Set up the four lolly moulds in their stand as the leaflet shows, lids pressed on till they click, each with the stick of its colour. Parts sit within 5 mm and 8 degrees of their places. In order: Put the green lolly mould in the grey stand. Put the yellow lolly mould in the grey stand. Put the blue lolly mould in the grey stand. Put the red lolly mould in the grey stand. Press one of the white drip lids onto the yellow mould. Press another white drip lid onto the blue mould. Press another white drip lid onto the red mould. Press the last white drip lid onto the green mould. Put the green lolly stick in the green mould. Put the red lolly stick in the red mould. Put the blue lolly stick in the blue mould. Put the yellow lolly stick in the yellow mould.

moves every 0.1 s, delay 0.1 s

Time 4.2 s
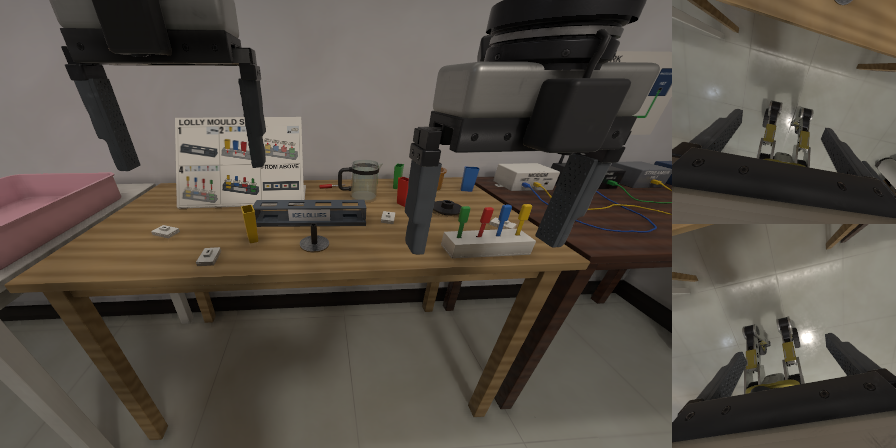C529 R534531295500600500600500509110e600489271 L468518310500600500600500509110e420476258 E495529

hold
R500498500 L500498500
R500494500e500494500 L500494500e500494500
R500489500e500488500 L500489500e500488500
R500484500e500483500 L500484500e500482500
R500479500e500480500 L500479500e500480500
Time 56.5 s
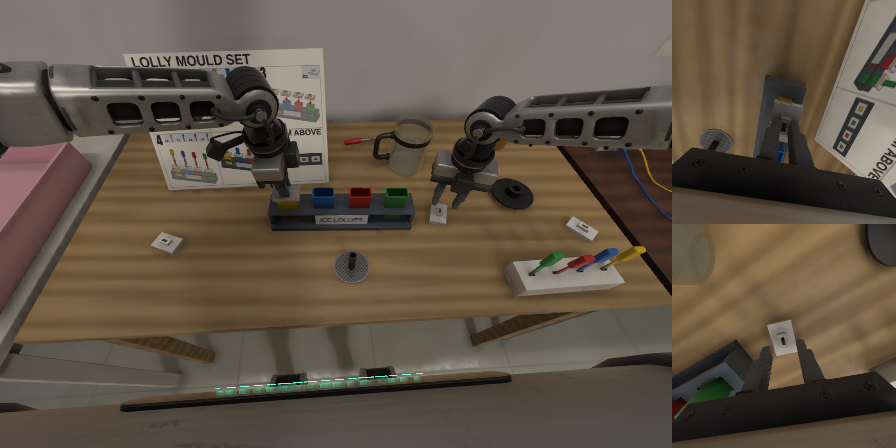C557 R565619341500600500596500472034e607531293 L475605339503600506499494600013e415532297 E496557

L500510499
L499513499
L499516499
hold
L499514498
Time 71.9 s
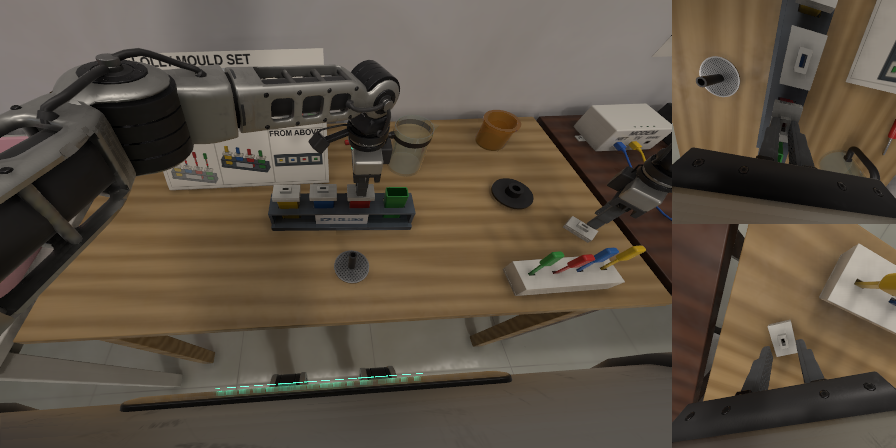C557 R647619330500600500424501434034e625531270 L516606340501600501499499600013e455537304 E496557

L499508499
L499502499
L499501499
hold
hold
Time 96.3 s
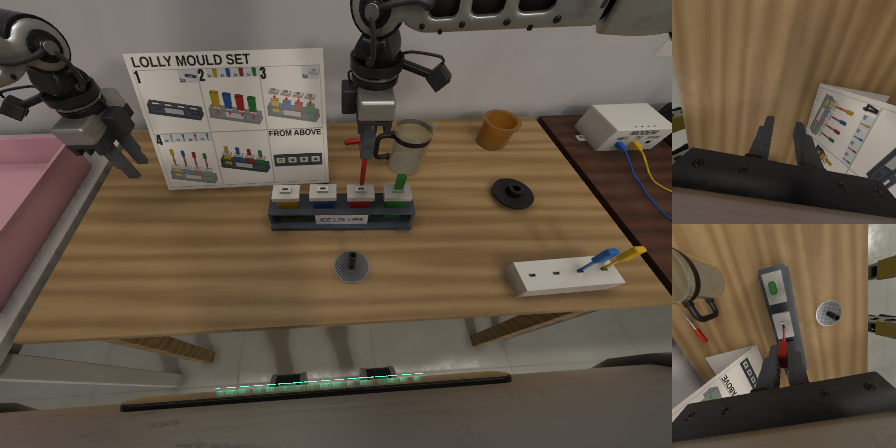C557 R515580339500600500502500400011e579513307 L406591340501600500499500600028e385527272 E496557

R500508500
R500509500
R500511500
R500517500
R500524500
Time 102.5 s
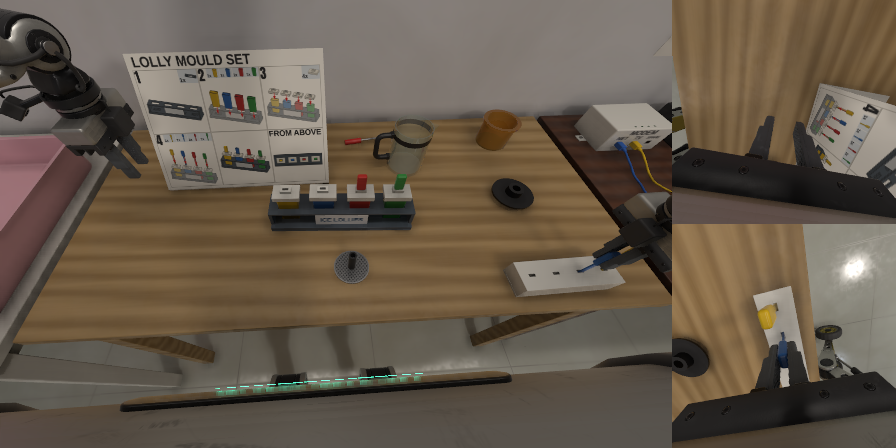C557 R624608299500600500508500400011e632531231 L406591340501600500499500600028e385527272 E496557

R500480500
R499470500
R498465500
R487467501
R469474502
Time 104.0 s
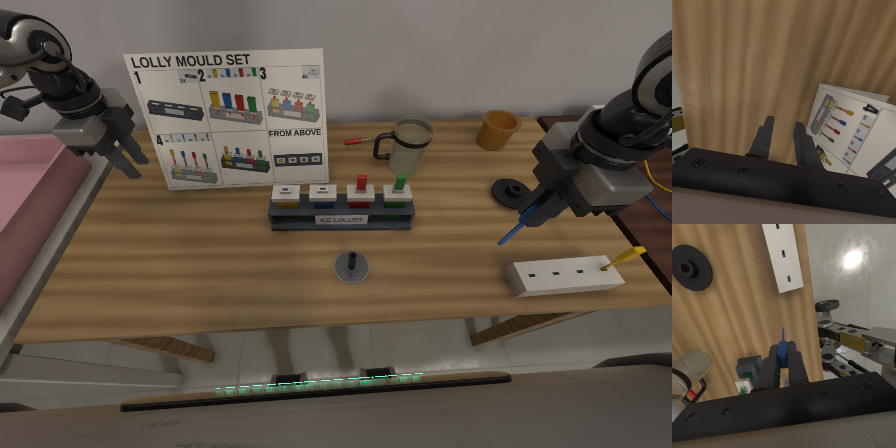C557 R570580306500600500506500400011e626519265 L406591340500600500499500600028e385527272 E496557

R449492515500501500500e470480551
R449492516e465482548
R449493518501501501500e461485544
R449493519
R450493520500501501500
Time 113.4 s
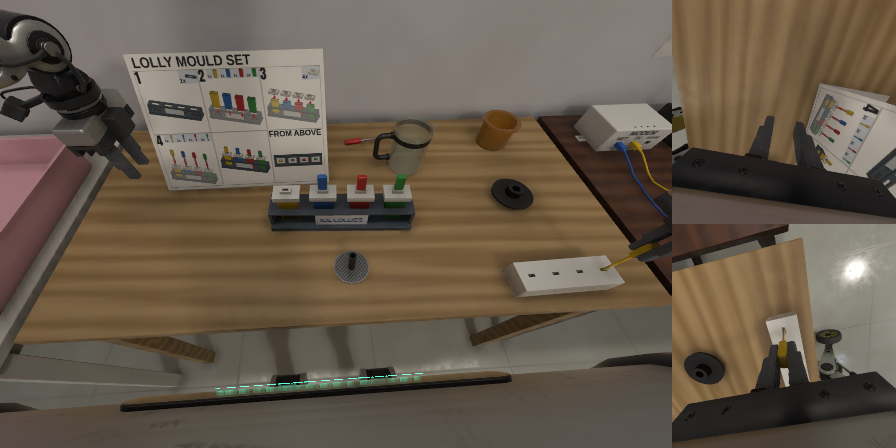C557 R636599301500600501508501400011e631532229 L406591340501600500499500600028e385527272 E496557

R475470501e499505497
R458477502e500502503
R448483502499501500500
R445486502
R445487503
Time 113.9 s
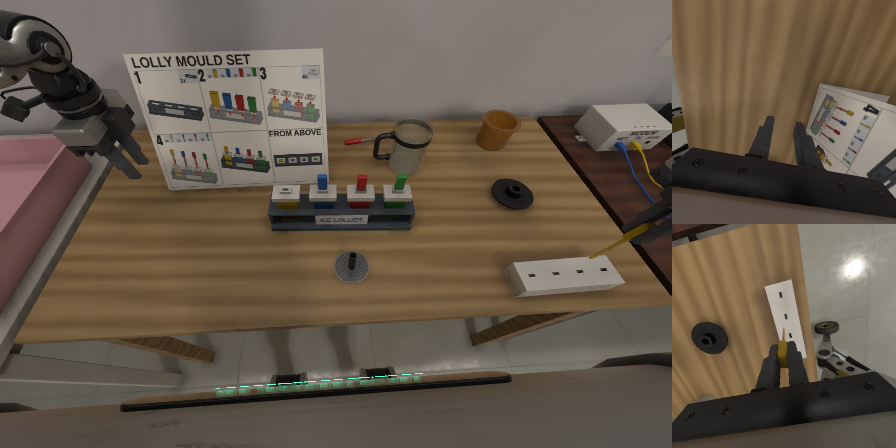C557 R618587301501600500507500400011e631532230 L406591340500600500499500600028e385527272 E496557

R445488504
R445489505500501501500
R445490506
R445490507
R445490507
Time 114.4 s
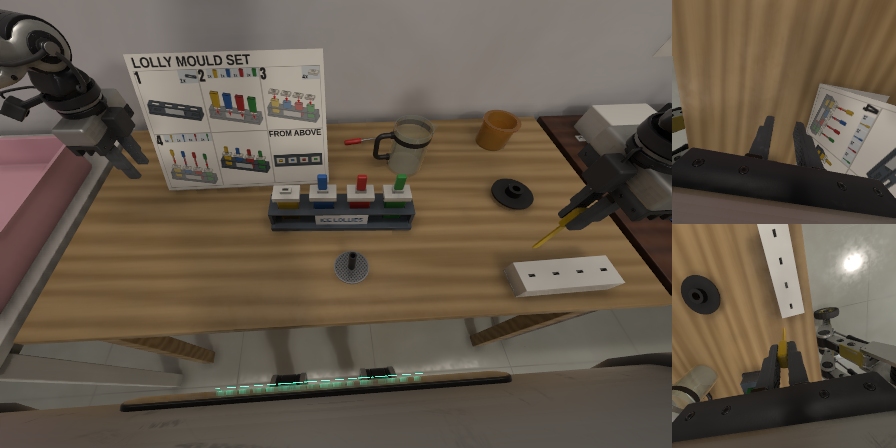C557 R585581304501600500506500400011e631525249 L406591340500600500499500600028e385527272 E496557

R445490508500501501500e486479549
R445491509
R446491511500501500500
R446492512
R446492513500501501500
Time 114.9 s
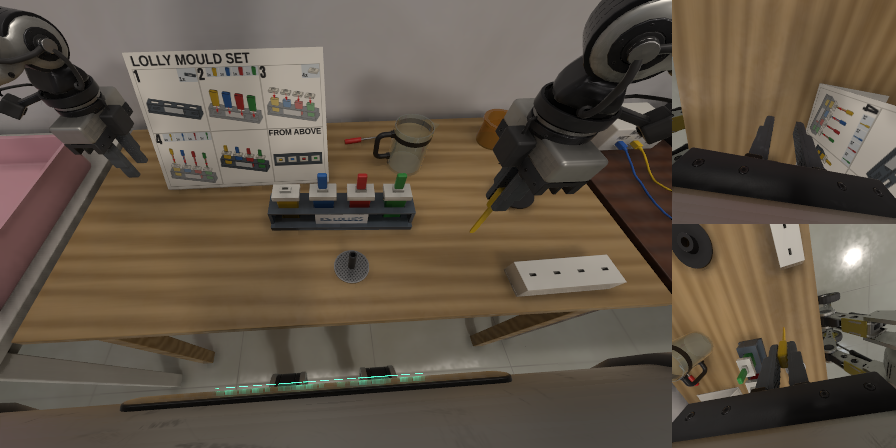C557 R558575309501600500505500400011e623515271 L406590340500600500499500600028e385526272 E496557

R446492514
R446493515
R446493517501501500500e454486537
R446494517e452487532
R447495518
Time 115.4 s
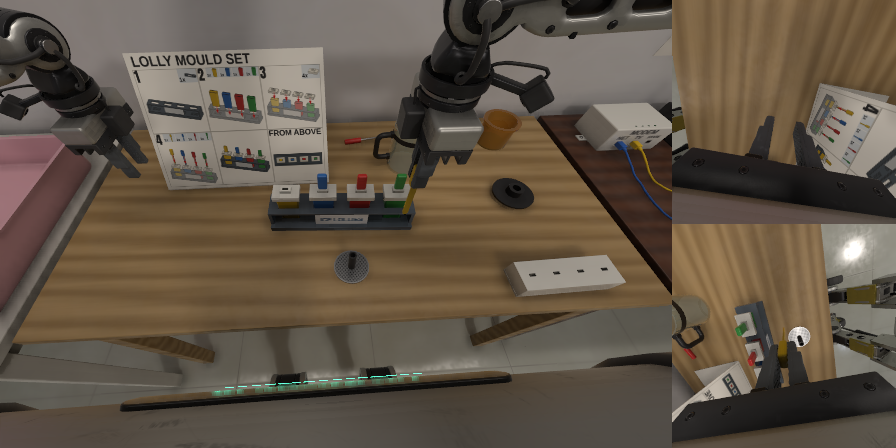C557 R529572317501600500503500400011e600507295 L406591340500600500499500600028e385527272 E496557

R448495519
R448495520500501501500
R448497521
R448498522
R449500523
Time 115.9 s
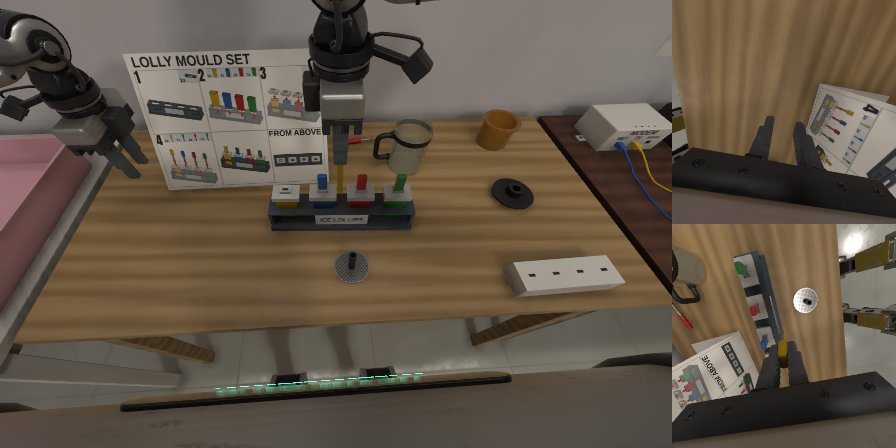C557 R498570328500600499502499400011e567506309 L406591340500600500499500600028e385527272 E496557

R450502524501501500500
R453508523
R459514520
R476520514
R492522507
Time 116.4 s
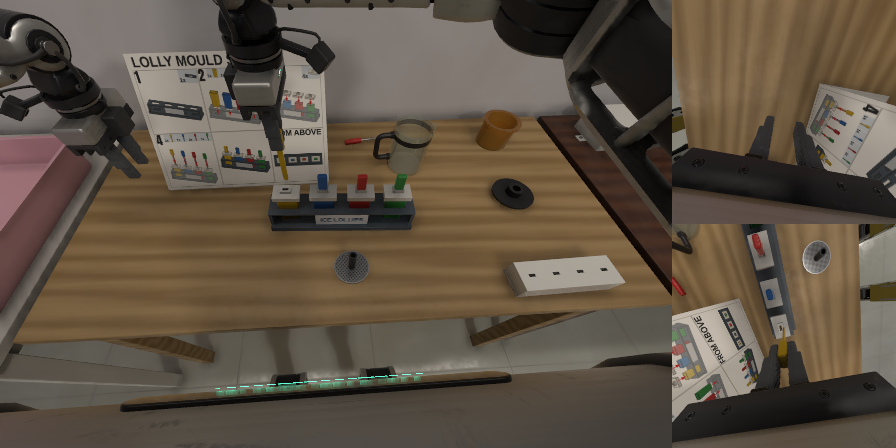C557 R475575338500600499501499400011e541514309 L406591340501600500499500600028e385527272 E496557

R501516503
R501507501
R501502501
hold
hold
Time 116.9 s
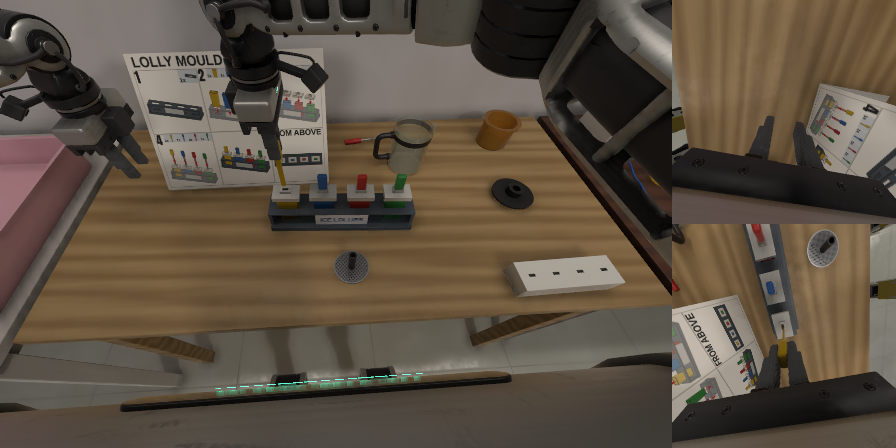C557 R475580338500600500501500400011e540516309 L406591340501600500499500600028e385527272 E496557

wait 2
R500502501
R500505501500501500500
R499507501
R499508501
R500509501
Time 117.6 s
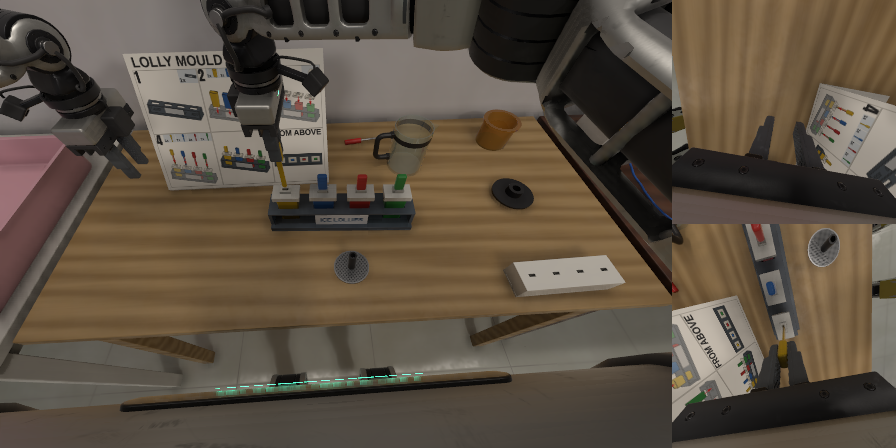C557 R475582339500600500500500400011e540517309 L406591340501600500499500600028e385527272 E496557

R500511500
R500516500
R500523500
R500529500
R500530500501500500500
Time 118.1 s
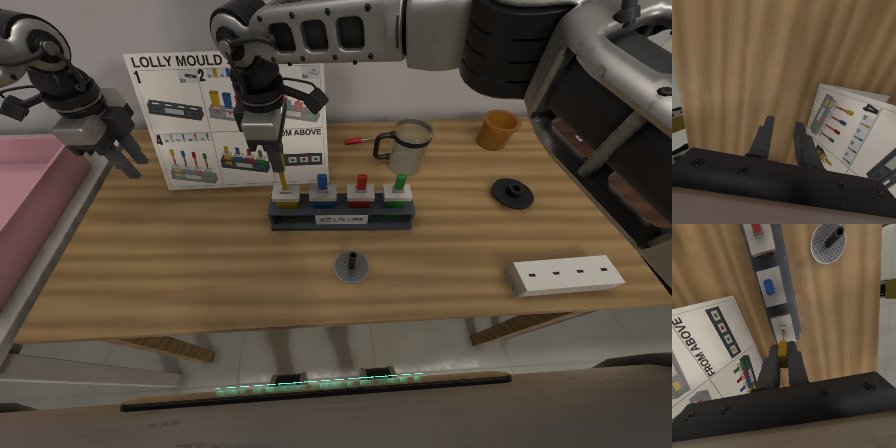C557 R475591339500600500500500400011e539523309 L406591340501600500499500600028e385527272 E496557

R500526500
R500521500
R500512500
hold
hold
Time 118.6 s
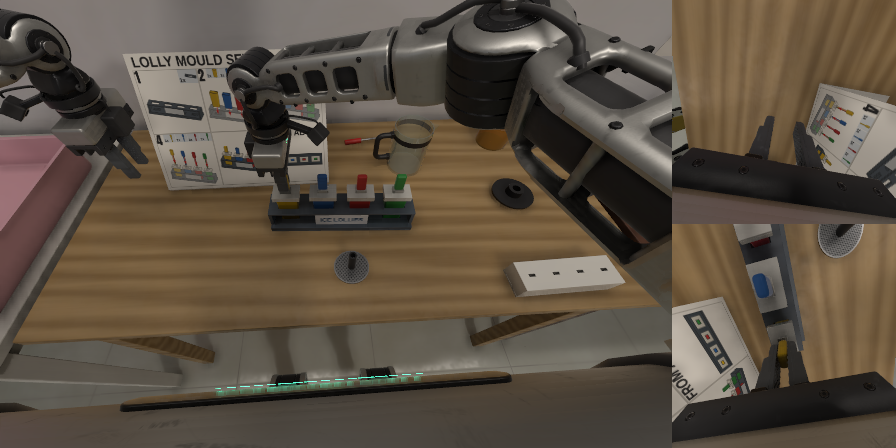C557 R475602339500600500500500400011e538528309 L406591340501600500499500600028e385527272 E496557

hold
R500500500500500500515
hold
hold
hold
R500498500
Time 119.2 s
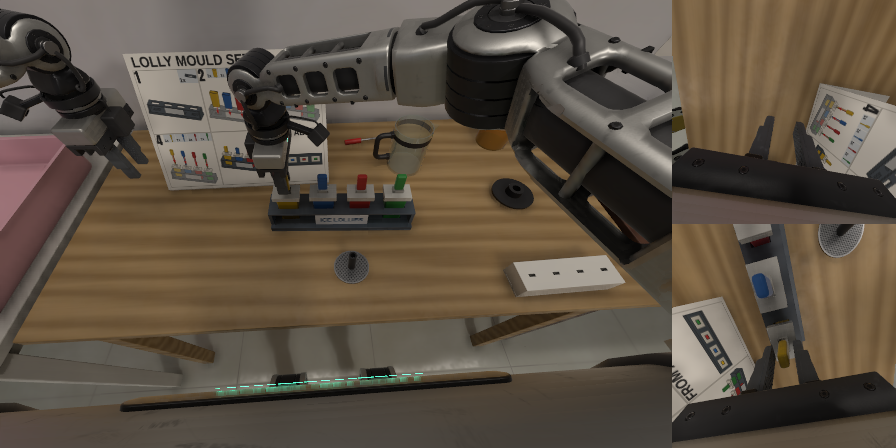C557 R475602339500600501500501400026e538528309 L406591340501600500499500600028e385527272 E496557

R500487500
R500474500e504482500
R503466497e508475501
R507463493
R516462486
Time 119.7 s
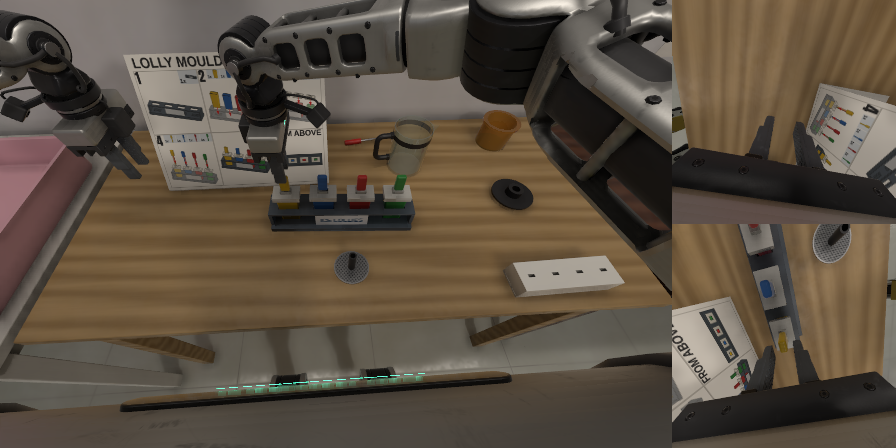C557 R476591338500600501500501400026e540522309 L406591340501600500499500600028e385527272 E496557

R524462479
R528466476
R526470477499500500500
R520478482
R514486487
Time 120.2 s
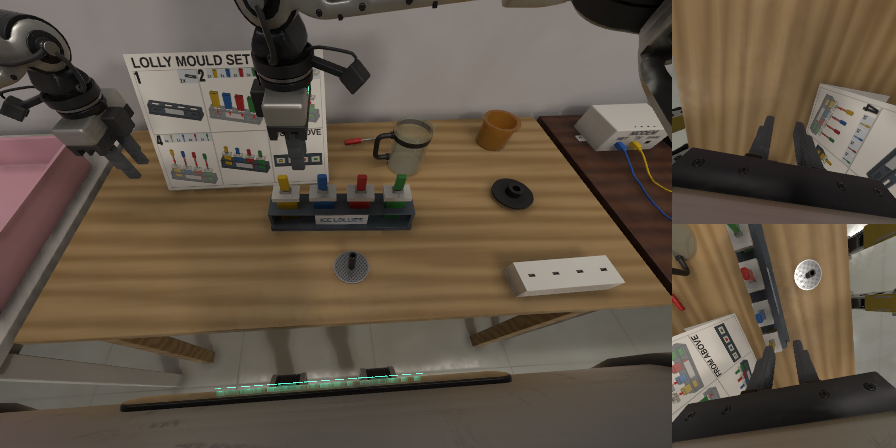C557 R489571327499600501500501400026e559506309 L406591340501600500499500600028e385527272 E496557

R508494493
R502498498
R500500500
hold
hold
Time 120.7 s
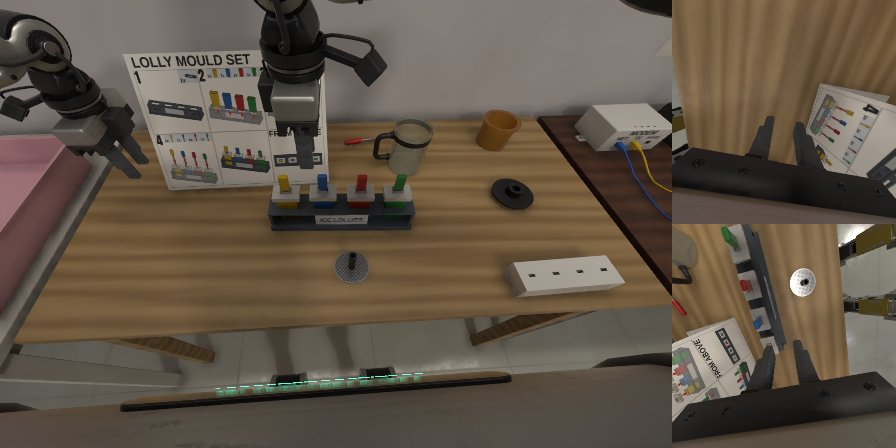C557 R491570325500600500500500400026e561505309 L406591340501600500499500600028e385527272 E496557

hold
hold
hold
hold
hold
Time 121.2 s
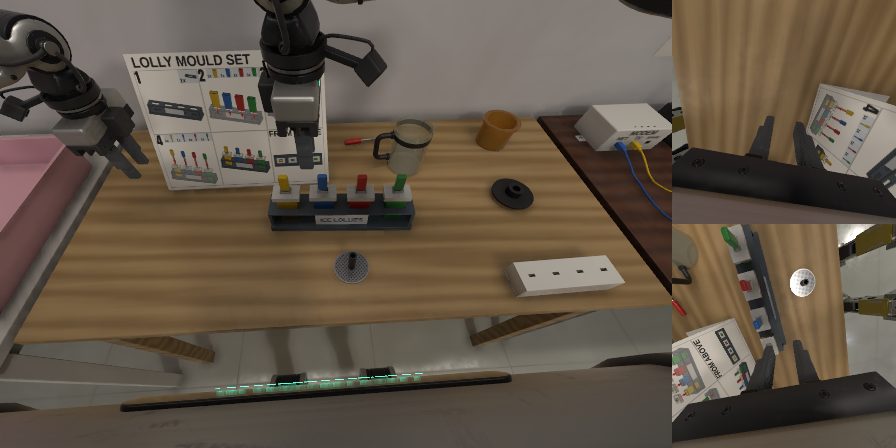C557 R491570325500600500500500400026e561505309 L406591340501600500499500600028e385527272 E496557

hold
hold
hold
hold
hold
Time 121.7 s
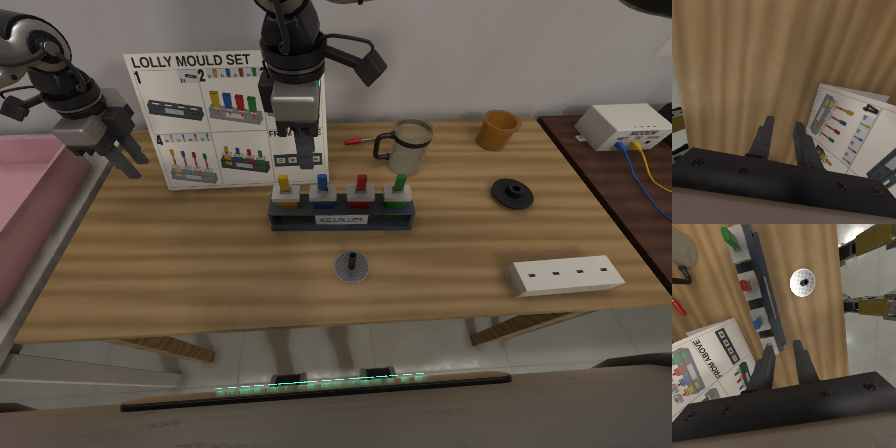C557 R491570325500600500500500400026e561505309 L406591340501600500499500600028e385527272 E496557

done
